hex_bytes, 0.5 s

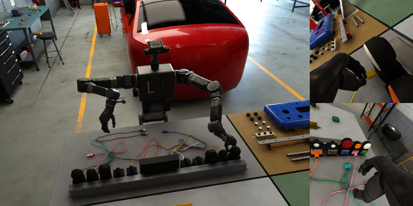R -318 970 1195, 11 99 -8, -52 -2 -85, 44, tips 15 17 124, 23 76 125, 7 76 126, -10 41 66, -21 39 60. L 456 1140 1139, 3 99 -12, -99 1 -16, 0, tips 12 -37 125, 23 -55 125, 6 -50 126, -10 -41 65, -21 -39 59. Base. Camera 1191, -2 55 84, 100 3 0

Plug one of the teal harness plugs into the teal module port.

80A80380380080080089F8008008008008008008008008008008008008008008007987E07FE800800800FFF82D6E27357D88977B47F38957928018017C98087FD7C88028017FB
